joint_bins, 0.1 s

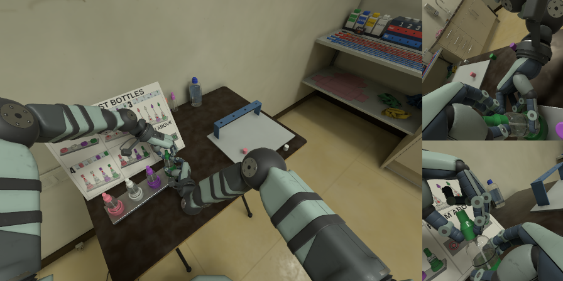R joints 88 -18 32 79 3 67 50, 549 163 53, 47 84 -25, 87 -49 0, 25, tips 15 19 105, 20 56 106, 5 56 105, -8 37 47. L joints 118 22 15 80 -17 -41 -85, 552 164 106, 1 1 -100, -11 99 1, 13, tips 14 -26 104, 20 -50 105, 5 -53 105, -9 -36 47. Torso joints 664. Base. Head 0 48. Camera 134 2 659, 67 0 -75, 0 -100 0

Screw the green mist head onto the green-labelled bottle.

128 128 128 128 128 128 128 32 128 128 128 128 128 128 128 128 128 128 128 128 116 121 130 102 116 95 112 0 128 128 128 128 128 128 128 128 128 128 128 128 128 128 128 128 128 128
